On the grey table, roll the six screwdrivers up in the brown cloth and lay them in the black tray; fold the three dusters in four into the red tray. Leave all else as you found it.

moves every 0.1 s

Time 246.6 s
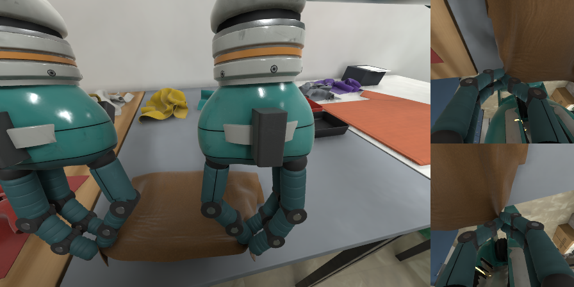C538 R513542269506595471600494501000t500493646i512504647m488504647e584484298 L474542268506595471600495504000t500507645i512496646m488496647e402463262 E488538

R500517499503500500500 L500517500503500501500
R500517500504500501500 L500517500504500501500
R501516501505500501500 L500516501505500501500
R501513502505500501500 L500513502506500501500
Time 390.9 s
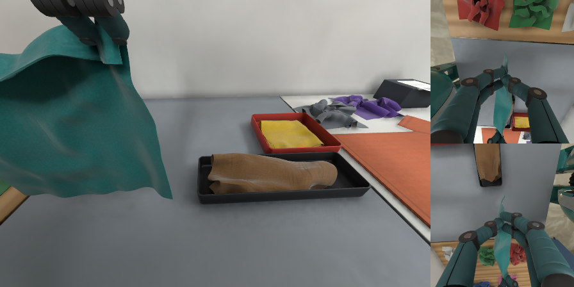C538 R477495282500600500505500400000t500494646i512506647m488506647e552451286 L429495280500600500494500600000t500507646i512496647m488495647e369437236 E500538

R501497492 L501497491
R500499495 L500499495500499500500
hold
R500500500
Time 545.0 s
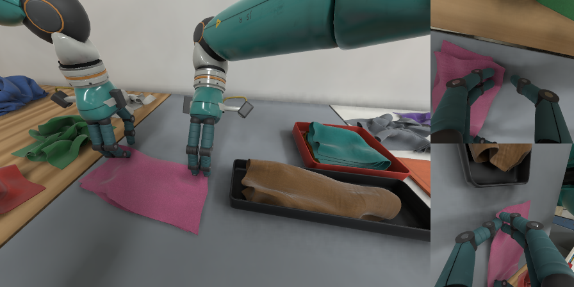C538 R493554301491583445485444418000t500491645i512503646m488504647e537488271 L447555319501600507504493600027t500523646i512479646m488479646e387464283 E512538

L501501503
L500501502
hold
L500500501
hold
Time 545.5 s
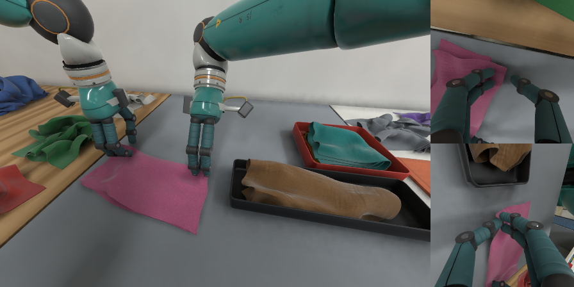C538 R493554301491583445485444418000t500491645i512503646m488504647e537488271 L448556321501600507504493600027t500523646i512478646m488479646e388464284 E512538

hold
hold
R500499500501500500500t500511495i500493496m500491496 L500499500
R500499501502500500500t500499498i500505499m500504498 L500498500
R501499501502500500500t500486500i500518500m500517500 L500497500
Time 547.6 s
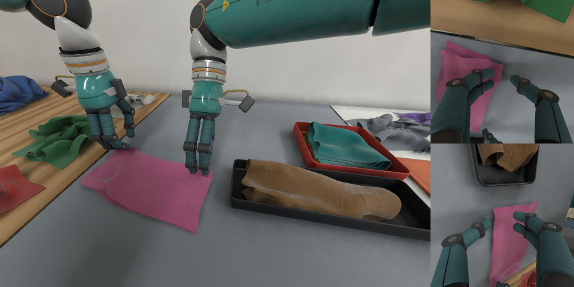C538 R493553303493591459485459410037t500472645i512527646m488527646e547487273 L447551321500600505506495600027t500523646i512478646m488479646e388462284 E512538

R501494507511498499500 L497490500
R500493507512498499500 L496489501499501500500
R500493505512497499500 L496490500499501500500
R499492502510496499500 L496490500499501500500
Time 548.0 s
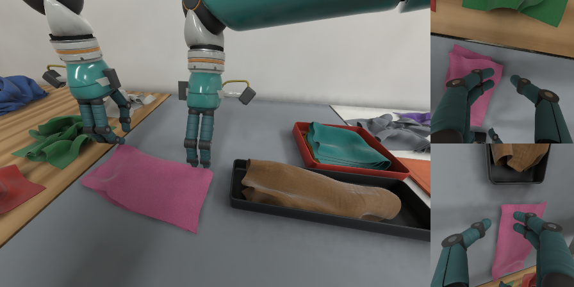C538 R493550307495597475488475404037t500472645i512527646m488527646e554483274 L446547321501600504507496600027t500523646i512478646m488479646e386460282 E512538

R497491500508495499500 L495490499498502501500
R496490499507494499500 L494490498
R496490498507494500500 L494490499499501500500
R497491498506495500500 L495491499499501500500
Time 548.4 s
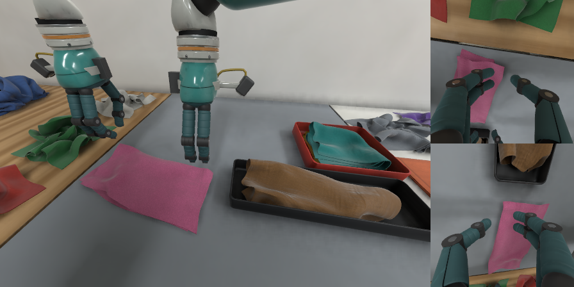C538 R492546306498599487496487401037t500472645i512527646m488527646e556480275 L443543321500600501509499600027t500523646i512478646m488479646e384458281 E512538

R498493498505497500500 L497493500499501500500
R498495499504498500500 L498495500
R499497500503498500500e502501501 L498496500
hold
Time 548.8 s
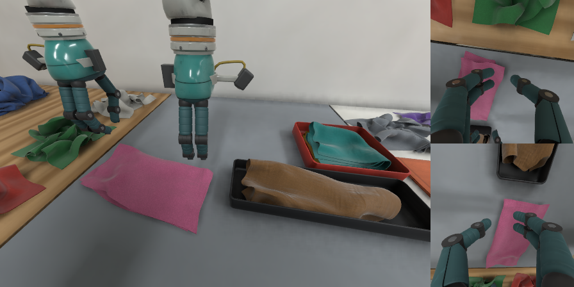C538 R491543306498600493500493400037t500472645i512527646m488527646e558478275 L442540321500600501510499599027t500523646i512478646m488479646e384457280 E512538

hold
hold
hold
hold
hold
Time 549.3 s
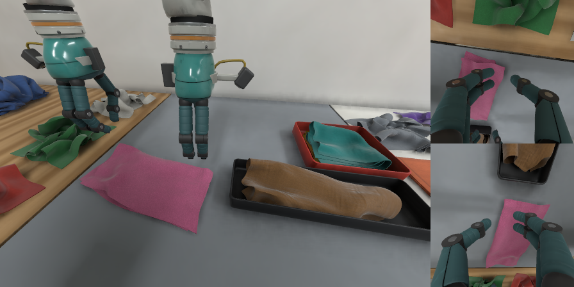C538 R491543306498600493500493400037t500472645i512527646m488527646e558479275 L442540321500600501510499600027t500523646i512478646m488479646e383456280 E512538

R497500499500497500500 L498499499
R495499498501492500500 L496497498499501500500
R492499497501488500500 L494495497
R489500496501485500500 L492494496500501500500
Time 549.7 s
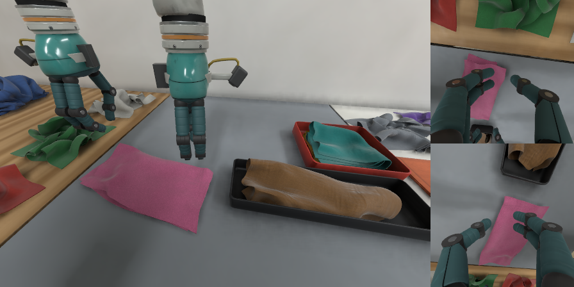C538 R488543305499600494513494401037t500472645i512527646m488527646e556478275 L440538320500600500511500599027t500523646i512478646m488479646e382456279 E512538

R488500495502484500500 L491494496
R489499496502483500500 L492494496500501500500
R489499496502483501500 L492493496
R489500496502484501500 L492493496500501500500
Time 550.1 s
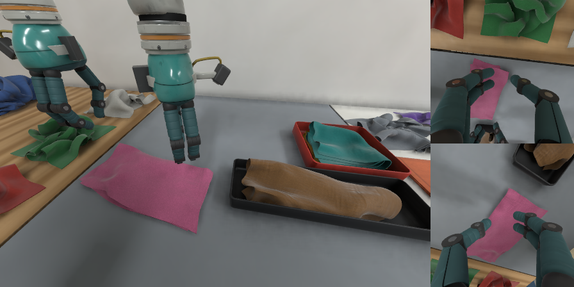C538 R484543304500600497535497406037t500472645i512527646m488527646e552477276 L437536318500600500512500599027t500523646i512478646m488479646e379454276 E512538

R489500496502484500500 L491493496
R488500496502483500500 L492494496500501500500
R488501496501483501500 L492494496
R489502496501484501500 L492494496500501500500
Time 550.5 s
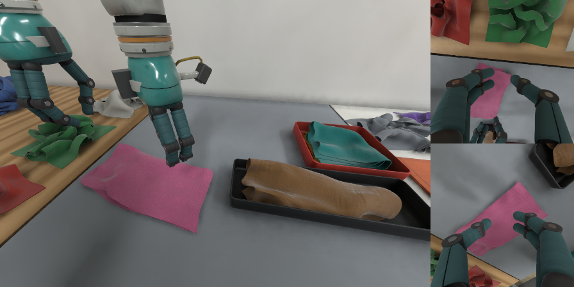C538 R479543302500600499558499418037t500472645i512527646m488527646e549477276 L433533316500600500513500599027t500523646i512478646m488479646e377452272 E512538

R488503496501484500500 L491494495500501500500
R487504496501484500500 L491495495
R488505496500484500500 L490496495500501500500
R488506496500483500500 L491496494
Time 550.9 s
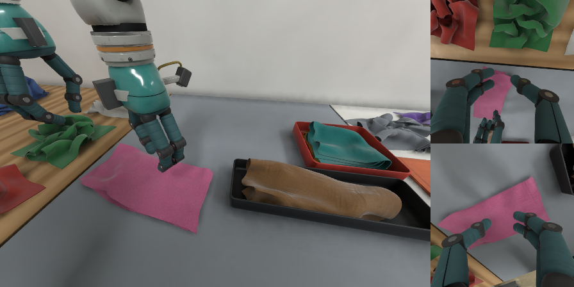C538 R474545300500600500576500435037t500472645i512527646m488527646e544477275 L429531314500600500515500599027t500523646i512478646m488479646e374450268 E512538

R488506496500483501500 L491495494500501500500
R488506496500484501500 L491495495
R489508497500484500500 L491496495499501500500
R490510497500485500500 L492497495
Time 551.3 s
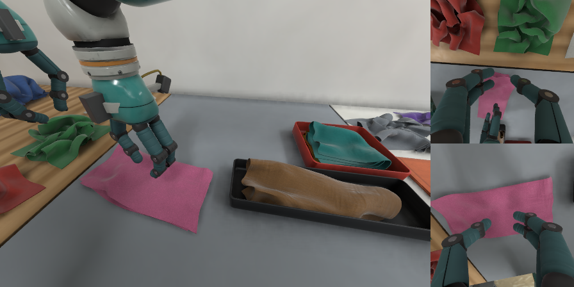C538 R468548298500600500591500459037t500472645i512527646m488527646e539478274 L425528311500600500517500599027t500523646i512478646m488479646e371448264 E512538

R493511498500490500500 L494498497500501500500
R495510499500495500500 L496498498
R498509499500497500500 L497499498
R499507499
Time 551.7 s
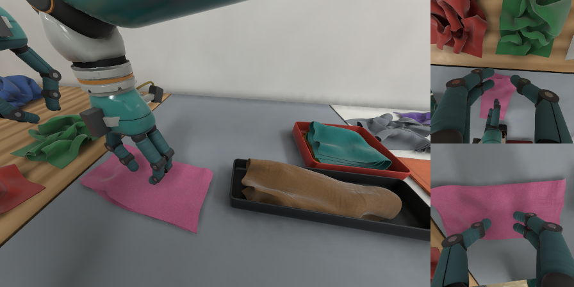C538 R466552298500600500594500466037t500472645i512527646m488527646e536480273 L423528310500600500517500599027t500523646i512478646m488479646e370447262 E512538

R500504500500499500500
hold
hold
R499502500t500497500i500503500m500503500
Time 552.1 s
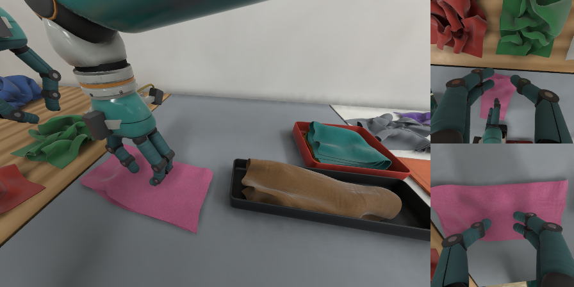C538 R466553298500600500594500467037t500472645i512527646m488527646e535481273 L423528310500600500517500599027t500523646i512478646m488479646e370447262 E512538

R499504500
R499505500t500497500i500503500
R499504501
R499504501m500501500
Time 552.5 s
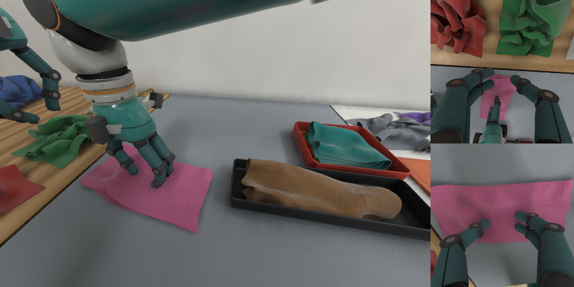C538 R466555298500600500594500467043t500469645i512530646m488529646e535482272 L423528310500600500517500599027t500523646i512478646m488479646e370447262 E512538

R499504500
R499504500
R499504500
R499503500
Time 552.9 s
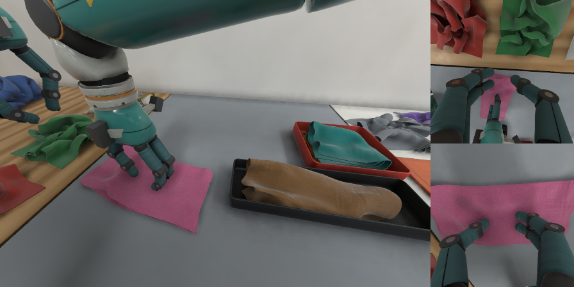C538 R465557298500600500594500467044t500469645i512530646m488530646e534483272 L423528310500600500517500599027t500523646i512478646m488479646e370447262 E512538

hold
hold
Rt500505500i500495500m500495500
hold
hold
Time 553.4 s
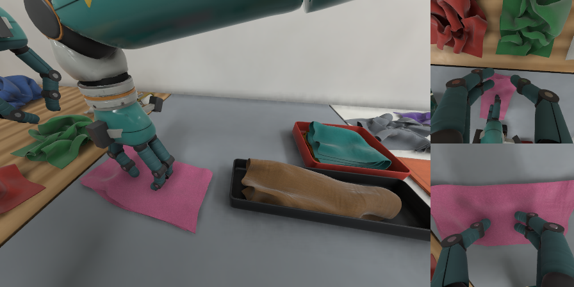C538 R465557298500600500594499467038t500472645i512528646m488527646e533483272 L423528310500600500517500599027t500523646i512478646m488479646e370447262 E512538

Rt500505500i500496500m500496500
Ri500496500m500496500
Rt500505500i500496500m500496500
Rt500505500i500496500m500496500
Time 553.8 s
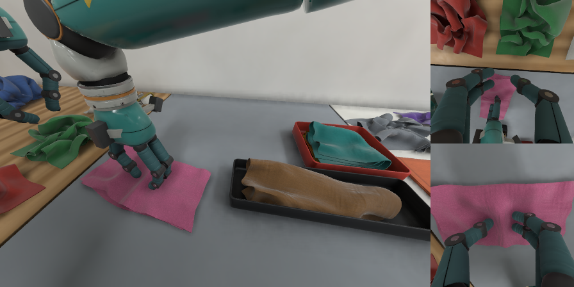C538 R465557298500600500594499467030t500477645i512524646m488523646e533483272 L423528310500600500517500599027t500523646i512478646m488479646e370447262 E512538

Rt500505500i500496500m500496500
Rt500505500i500496500m500496500
Rt500505500i500496500m500496500
Rt500505500i500496500m500496500
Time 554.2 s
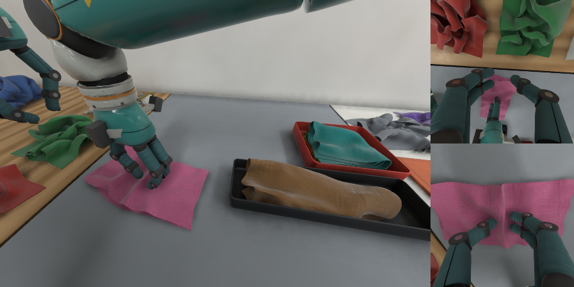C538 R465557298500600500594500467020t500482645i512520646m488520646e533483272 L423528310500600500517500599027t500523646i512478646m488479646e370447262 E512538

Rt500505500i500496500m500496500
Rt500505500i500496500m500496500
Rt500505500i500496500m500495500
Rt500505500i500496500
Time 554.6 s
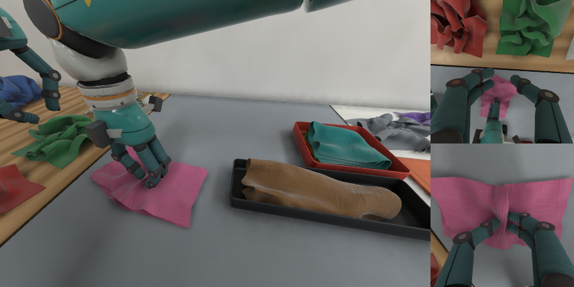C538 R465556298500600500594500467011t500488645i512516646m488516647e534483272 L423528310500600500517500599027t500523646i512478646m488479646e370447262 E512538

Rt500505500i500496500m500495500
Rt500505500i500496500m500495500
Rt500505500i500496500m500495500
Rt500506500i500495500m500495500
